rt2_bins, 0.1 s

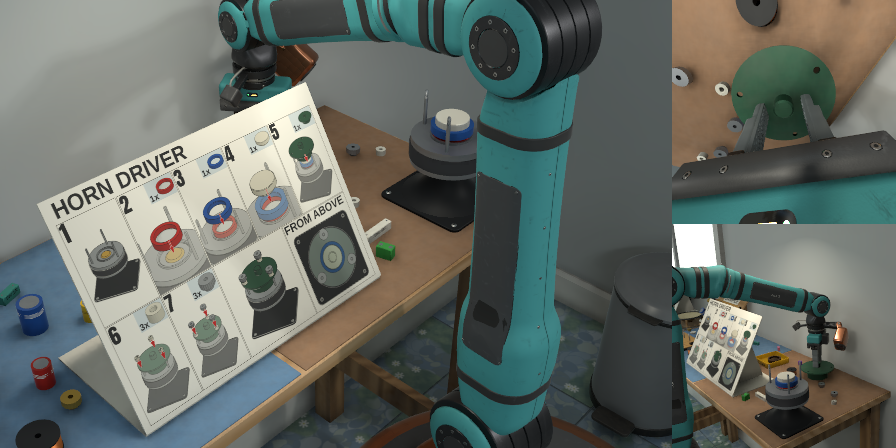R 612 24 60, 0 0 -100, 72 70 0, 41. Base. Camera -501 712 818, 65 -50 -58, -61 -79 0

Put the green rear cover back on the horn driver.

0 128 128 128 128 128 128 159 128 128 128
